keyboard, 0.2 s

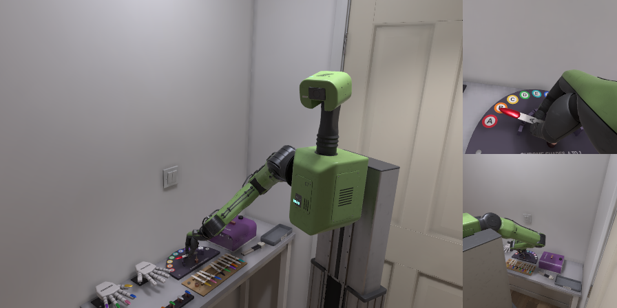R -165 833 1353, -27 96 -8, -49 -7 87, 0, tips 15 35 124, 16 58 125, 7 44 72, -10 41 63. Base. Camera 902, 1 26 96, 100 -3 0

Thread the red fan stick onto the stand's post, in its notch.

> w1 x1
